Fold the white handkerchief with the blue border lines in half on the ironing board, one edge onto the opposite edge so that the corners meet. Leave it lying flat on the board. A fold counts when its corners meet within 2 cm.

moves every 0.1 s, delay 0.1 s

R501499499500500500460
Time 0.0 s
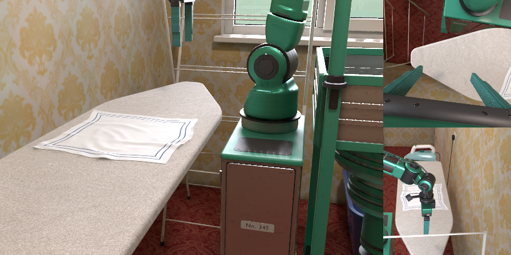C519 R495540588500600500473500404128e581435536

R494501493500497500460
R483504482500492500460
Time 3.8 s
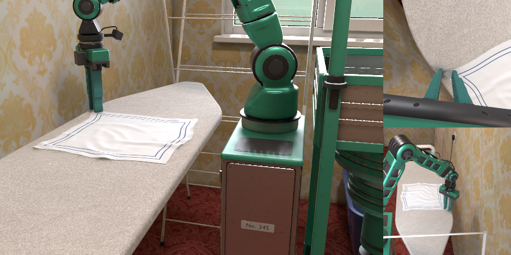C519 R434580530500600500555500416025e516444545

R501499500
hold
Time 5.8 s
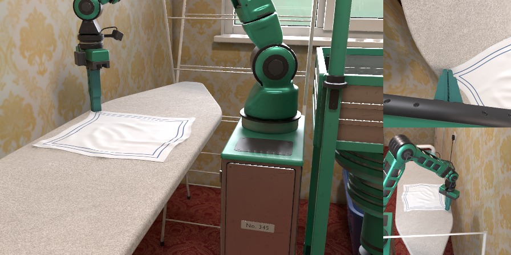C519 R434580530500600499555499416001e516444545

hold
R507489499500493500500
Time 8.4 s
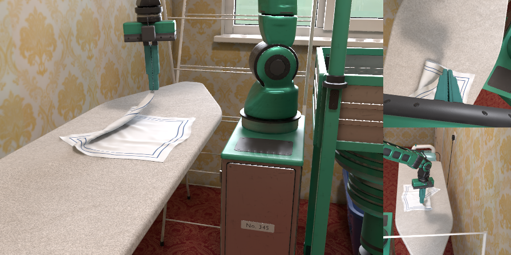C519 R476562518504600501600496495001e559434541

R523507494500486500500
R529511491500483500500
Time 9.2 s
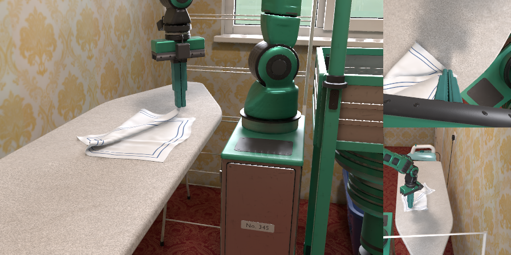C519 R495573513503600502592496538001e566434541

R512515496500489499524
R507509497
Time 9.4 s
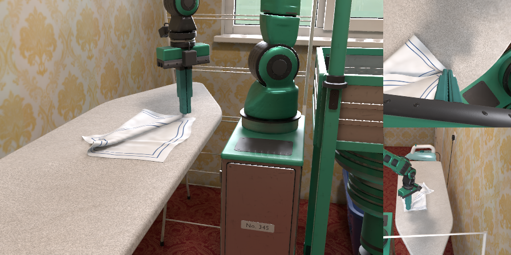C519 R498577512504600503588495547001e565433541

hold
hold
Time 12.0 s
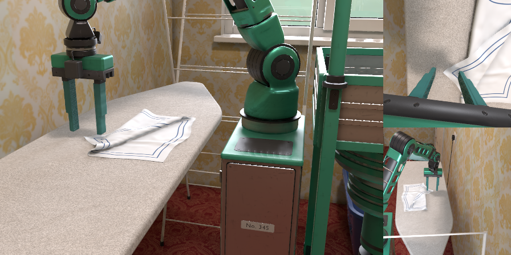C519 R441576474500600501595500468060e510448526

R500504500500499500465
R499510500
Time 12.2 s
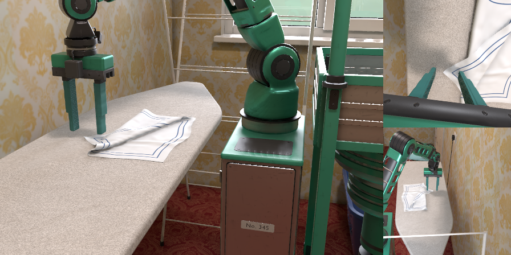C519 R441576474500600501595500468060e511448526

R499512500
R500509500
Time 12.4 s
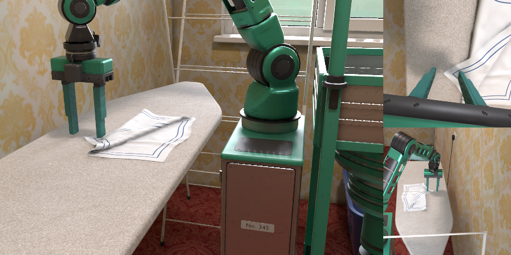C519 R440579474500600501595500469059e509449526

R501505500
hold
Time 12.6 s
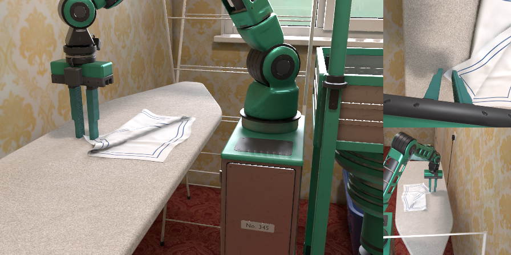C519 R440580474500600501595500469025e508450526

R501503500500500500488
hold
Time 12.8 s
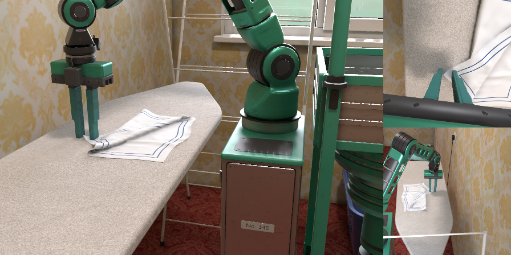C519 R440580474500600500595500469014e508450526

R500503500500500501497
hold
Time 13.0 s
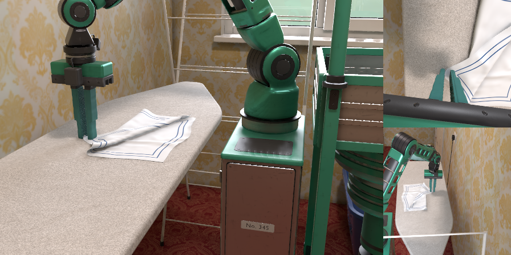C519 R441580474500600500595500469011e508450526

R500503500500500501494
R500503500500500500494
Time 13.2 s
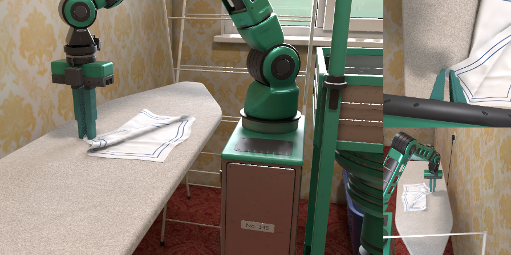C519 R441580474500600500595500469002e508449526

hold
hold
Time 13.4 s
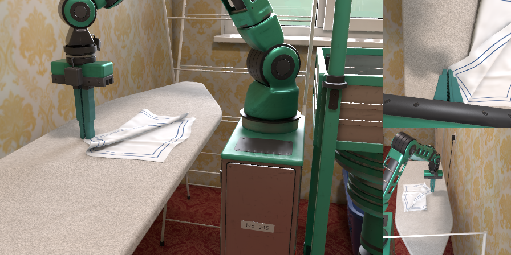C519 R441580474500600500595500469002e508450526

hold
hold
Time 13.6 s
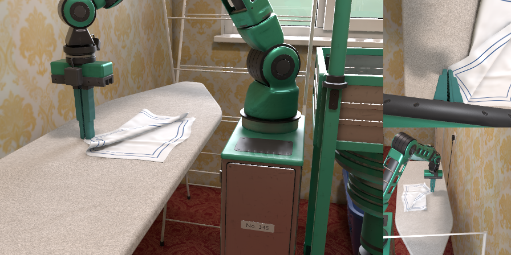C519 R441580474500600500595500469002e508450526

hold
hold
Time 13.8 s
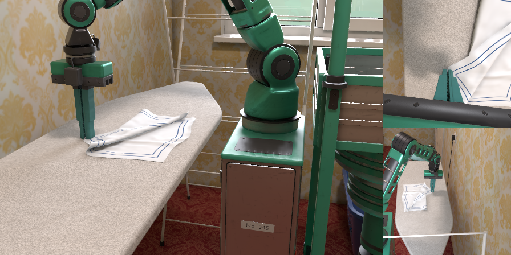C519 R441580474500600500595500469002e508450526

hold
hold
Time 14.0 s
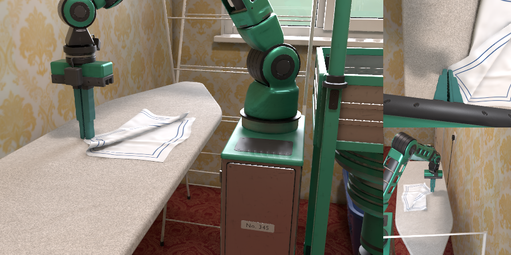C519 R441580474500600500595500469002e508450526

hold
hold
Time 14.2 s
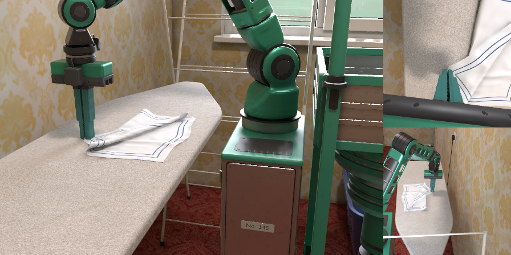C519 R441580474500600500595500469002e508450526

hold
hold
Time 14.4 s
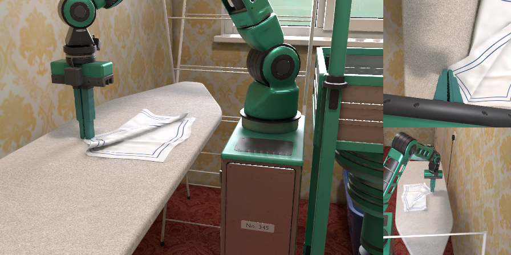C519 R440580474500600500595500469002e508450526

hold
hold
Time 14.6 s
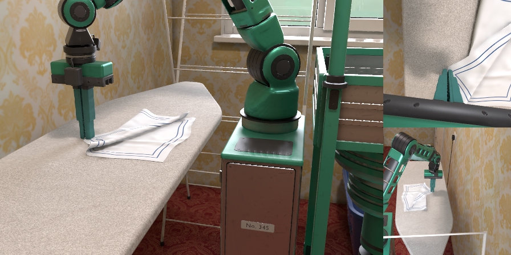C519 R440580474500600500595500469002e508450526

hold
hold
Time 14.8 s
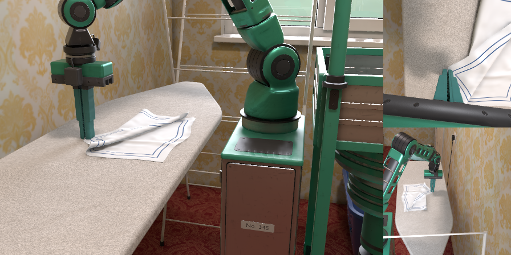C519 R440580474500600500595500469002e508450526

hold
hold
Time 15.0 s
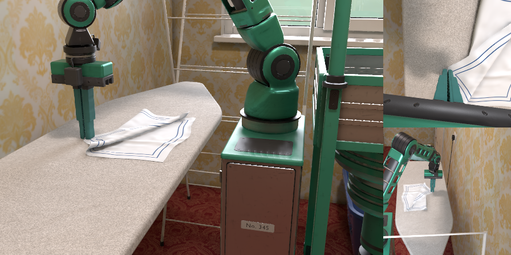C519 R440580474500600500595500469002e508450526

hold
hold
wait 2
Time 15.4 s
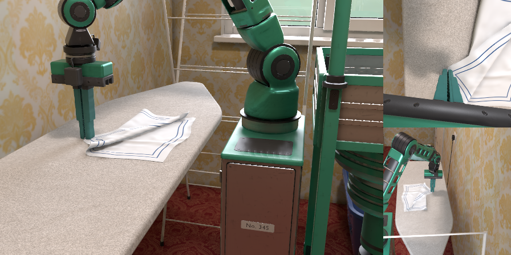C519 R440580474500600500595500469002e508450526

hold
hold
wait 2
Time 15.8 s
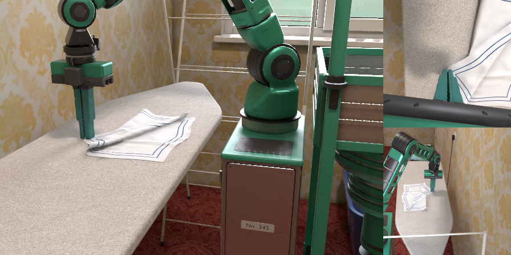C519 R440580474500600500595500469002e508450526

hold
hold
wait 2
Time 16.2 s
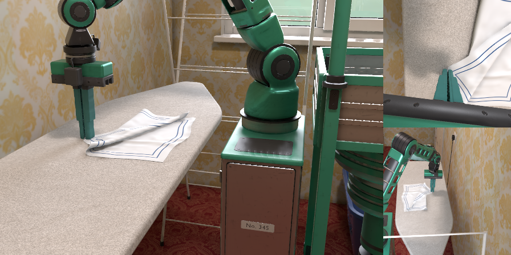C519 R440580474500600500595500469002e508450526

hold
hold
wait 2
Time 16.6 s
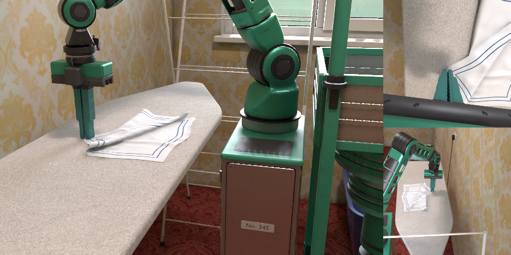C519 R440580474500600500595500469002e508450526

hold
hold
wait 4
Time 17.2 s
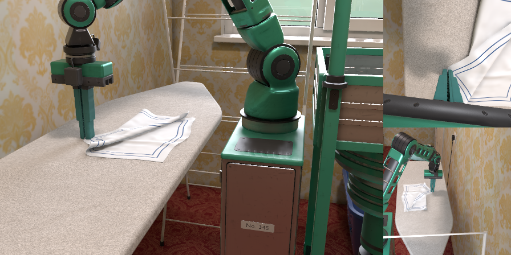C519 R440580474500600500595500469002e508450526

hold
hold
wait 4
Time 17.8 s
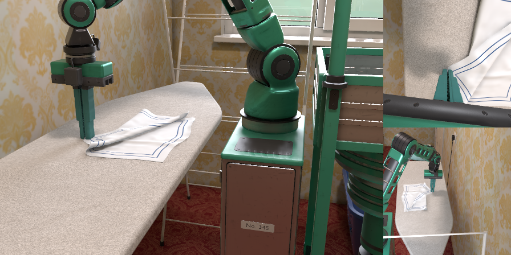C519 R440580474500600500595500469002e508450526

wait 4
R510492500500504501500
R521481500500507500500
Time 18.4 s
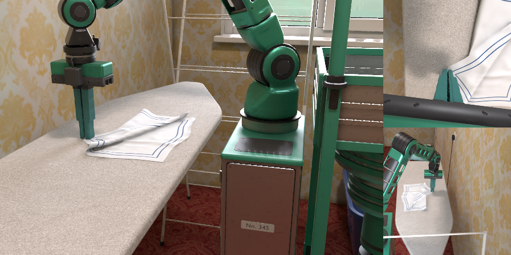C519 R440580474500600500595500469002e508450526

R533472497500510500500
R537472495500511500500
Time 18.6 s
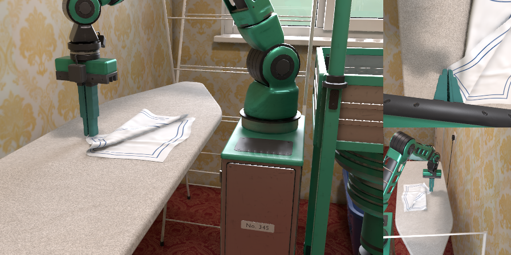C519 R444577474500600500594500465002e512447527

R543474491500512500500
R546478489501512500500
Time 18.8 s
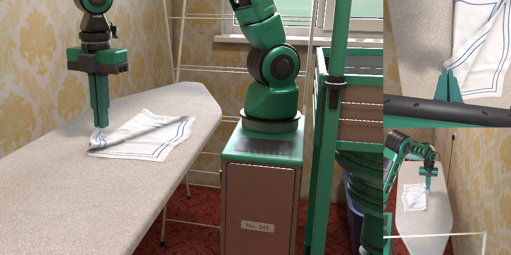C519 R451571473500600500591500458002e519444529

R543485487501511500500
R537489488500510500500
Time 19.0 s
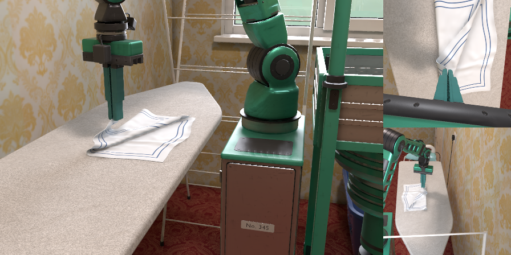C519 R460567471500600500587500450002e526441530

R523494492500507499500
hold
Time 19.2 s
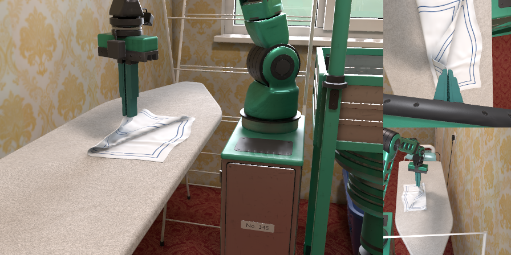C519 R468565469499600500583501444002e531439531

hold
hold
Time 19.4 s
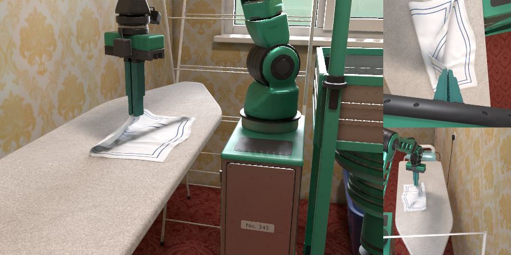C519 R470564468499600501581501441002e532439531

hold
hold
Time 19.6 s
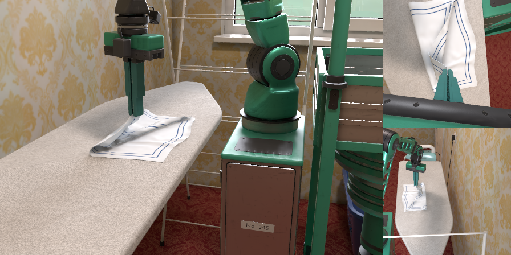C519 R470564468500600500581500442002e532439531

hold
R516499493500505500500
R531500485500510500500
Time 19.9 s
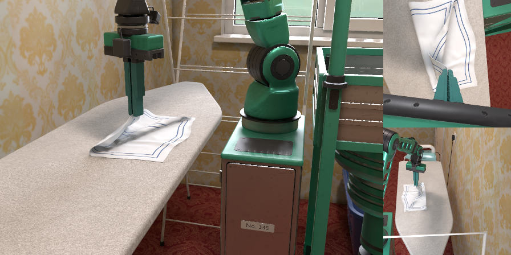C519 R470564468500600500581500442002e532439531

R540502477500514501500
R537508473500515500500
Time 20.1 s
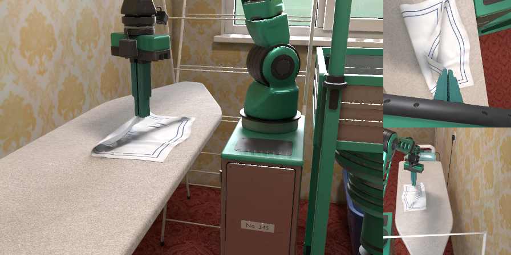C519 R476564465500600500577500436002e534438530

R529515467500515500500
R519522464500514500500
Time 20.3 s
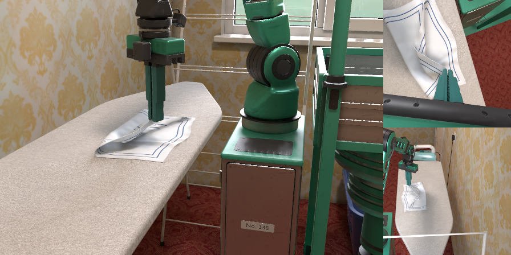C519 R483566460499600500570501428002e535438529

R507525467500513500500
R498523472499511500500
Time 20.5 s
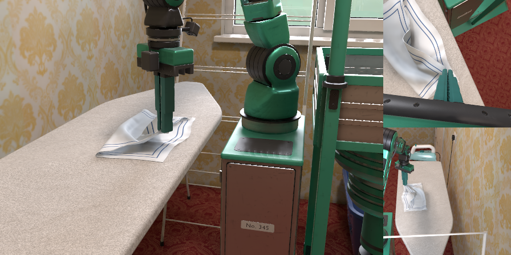C519 R487570452499600501562501421002e530440524

R494518480499509500500
R494513485499506500523
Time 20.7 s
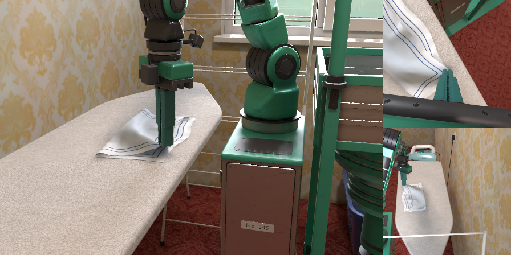C519 R487575447500600501555501417002e523444519

R496507493500503500500
hold
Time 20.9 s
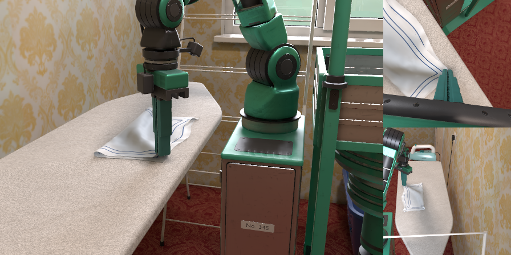C519 R485578443500600501551500414002e520446517

hold
hold
